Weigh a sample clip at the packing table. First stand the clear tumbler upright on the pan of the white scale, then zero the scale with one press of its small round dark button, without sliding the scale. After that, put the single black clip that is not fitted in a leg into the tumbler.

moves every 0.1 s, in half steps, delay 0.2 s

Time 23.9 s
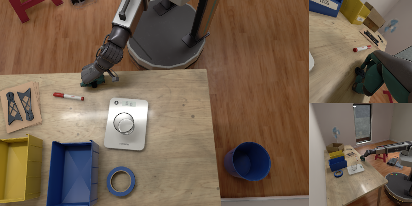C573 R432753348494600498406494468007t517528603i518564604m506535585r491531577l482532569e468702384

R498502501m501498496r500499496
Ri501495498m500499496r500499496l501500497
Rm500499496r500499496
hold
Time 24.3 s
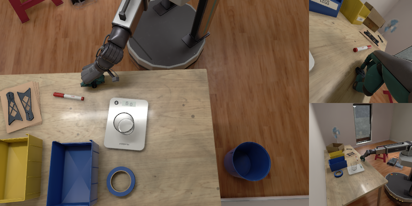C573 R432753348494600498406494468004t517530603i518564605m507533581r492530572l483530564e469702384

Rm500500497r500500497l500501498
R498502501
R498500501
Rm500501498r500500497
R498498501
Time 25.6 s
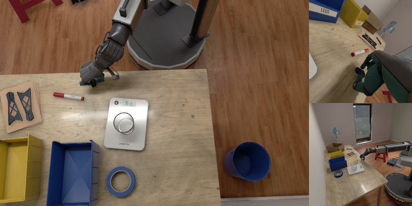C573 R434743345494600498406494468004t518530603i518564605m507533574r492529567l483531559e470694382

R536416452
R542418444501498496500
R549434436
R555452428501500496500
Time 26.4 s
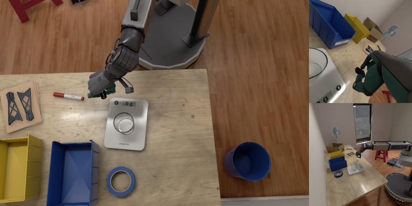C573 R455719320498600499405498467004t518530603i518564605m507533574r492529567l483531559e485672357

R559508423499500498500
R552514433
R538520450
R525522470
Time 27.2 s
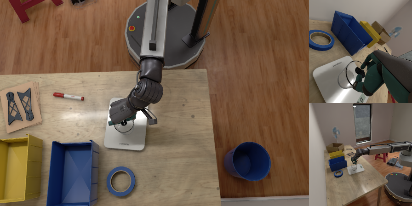C573 R471725299499600500405499468004t518530603i518564605m507533574r492529567l483531559e499676337

hold
Rt499501500i501494497
R498500501t499500500i500497499r500500499
R498500499t500500499i500501500r501500500
R498498501t500499500r499500500
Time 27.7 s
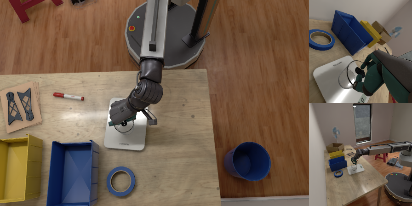C573 R471726299499600500405499467004t517530603i518564605m507533574r492529567l483531559e499677337

R497494503i500501500r499500500
R497482503t500498500i500501500
R499468502t500498500i500502500
R500450508492500500500t499494500i499506500m500501506r500501503l500500504
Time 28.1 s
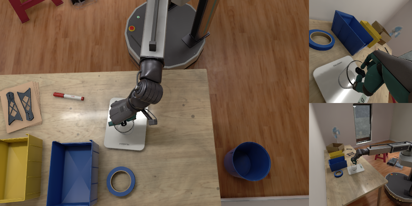C573 R471725299499600500405499467005t517529603i518565605m507533574r492529567l483531560e499677337

R501440516484500502500t499492502i499509500m500502508r500501507l500501505
R500440523474500505500t498490504i498511500m500502510l500501508
R503450524468500505500t498488506i498511504m499502507r500501506
R504458528466500505500t498488510i498511509m499501505l500500504
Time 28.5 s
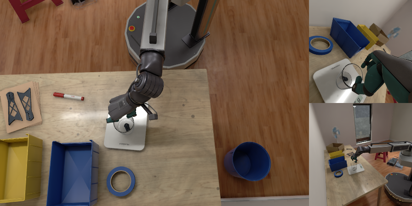C573 R471714301498600492406495468016t517522604i517573605m507534580r492530572l482532563e500668344

R502464531466500505500t499489513i499511513r500501503l500500504
R503466532467500507500t499490512i500508513m500501502l500501502
R505466532469500507500t501491507i500508507l500501502
R503470526476500505500t503489503i501509501
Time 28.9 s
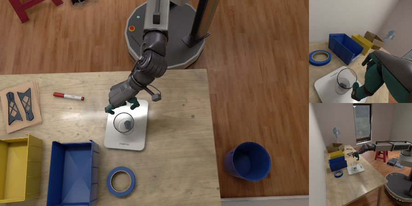C573 R472705306494595468406484470038t515508617i515587617m506536586r492531578l482532569e502667360

R501478518484500502500t503487501i501511498l500500501
R499488511492500500500t502489500i501510497
Rt499493500i500507498
Rt498497500
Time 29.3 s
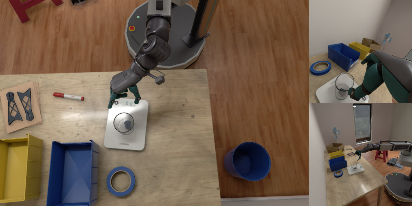C573 R473700310491588454407476473058t517494622i516599620m506537587r492531578l482532570e504668369

hold
Rt499500500
hold
hold
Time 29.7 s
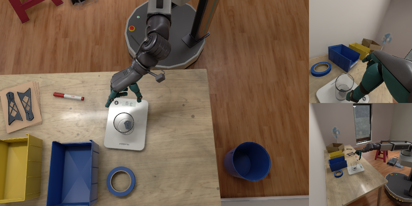C573 R473699311491588454407476473065t516490622i516603619m506537587r492531578l482532570e504667369

hold
hold
hold
hold
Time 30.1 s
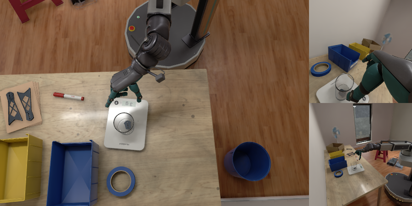C573 R473700311491588454407476473065t515490622i516603619m506537587r492531578l482532570e504667369

hold
hold
hold
hold
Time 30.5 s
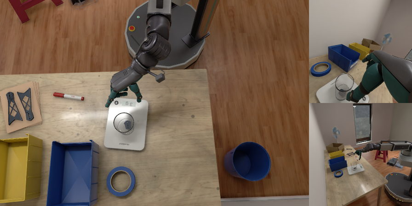C573 R473700311491588454407476473065t515490622i516603619m506537587r492531578l482532570e504667369

done
